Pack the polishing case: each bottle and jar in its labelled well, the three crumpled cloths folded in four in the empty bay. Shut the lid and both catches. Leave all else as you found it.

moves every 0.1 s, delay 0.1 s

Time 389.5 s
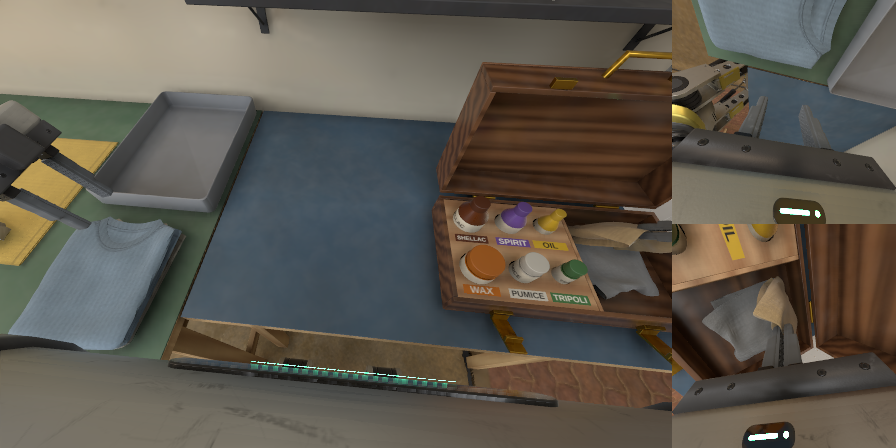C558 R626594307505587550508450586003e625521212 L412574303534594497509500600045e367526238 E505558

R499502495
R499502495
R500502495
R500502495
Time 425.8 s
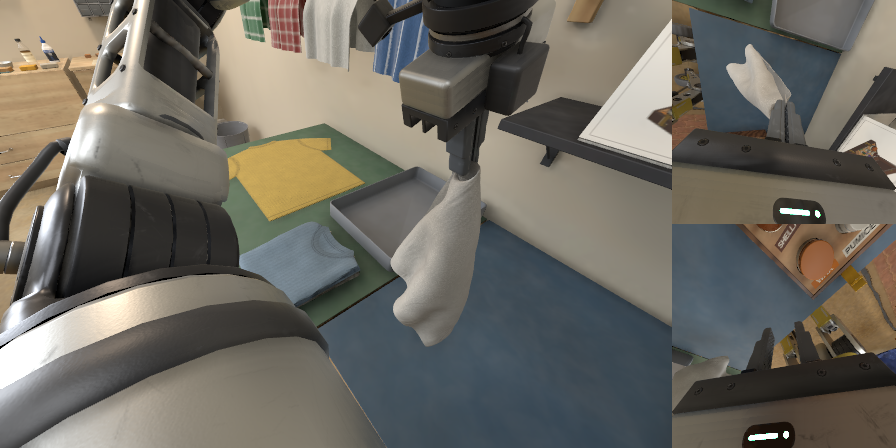C542 R572578240483599501497500400030e604539173 L532536315531593521577463552002e455497342 E555542

E497500
E479504
E449509
E417514
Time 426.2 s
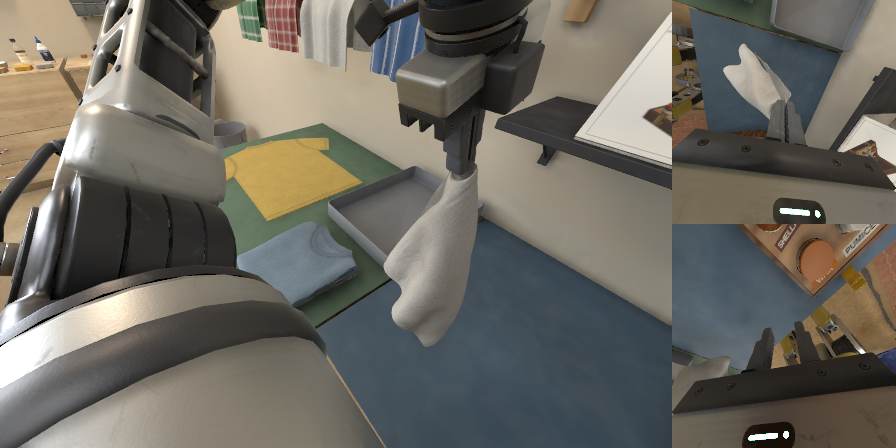C542 R572578242483599500499500400030e605539176 L530536316530593522575463554002e453497341 E554542

E397518
E394518
E412515
E444509
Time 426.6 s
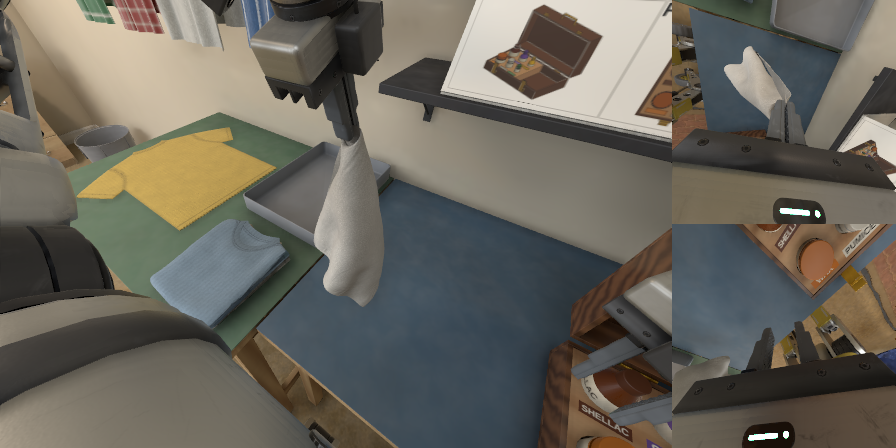C546 R562576271484599494537500407030e618538222 L495534323520593532549463579002e414496317 E531546

hold
hold
hold
hold
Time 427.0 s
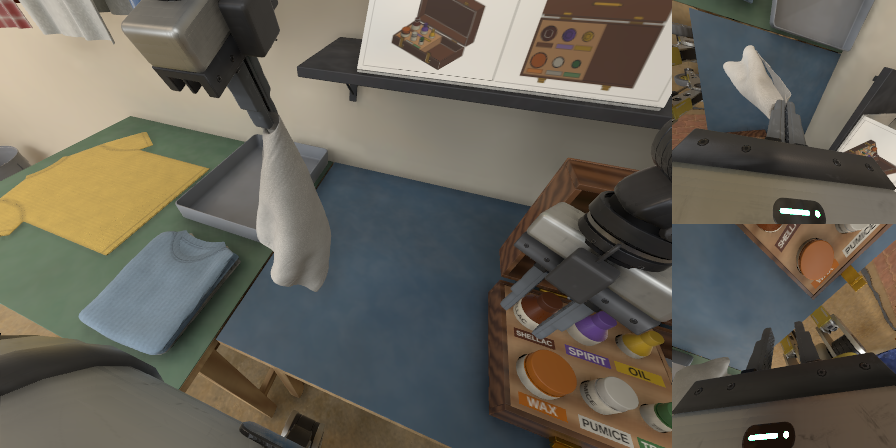C548 R553576283486599491555500416030e617537246 L477534321513593535533463587002e399495299 E520548

hold
hold
hold
hold
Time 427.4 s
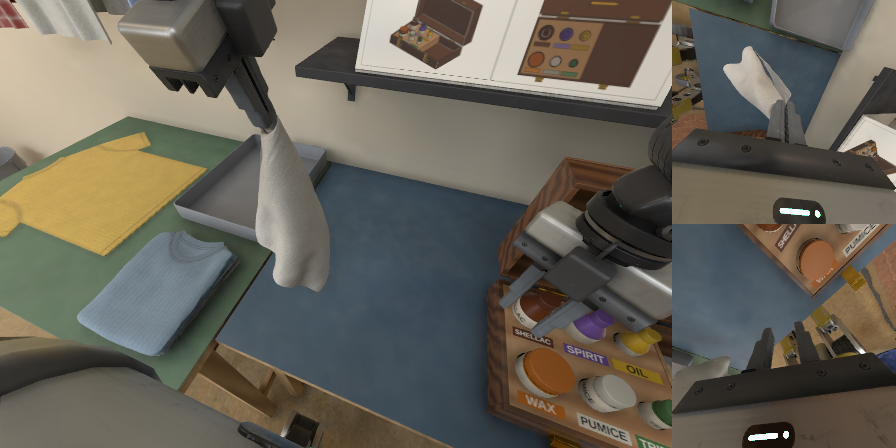C548 R553576283486599491555500416030e617537246 L477534321513593535533463587002e399495299 E520548

hold
hold
L500500500500499500500
L500500501500496499500e500496497
L501500502500493498500
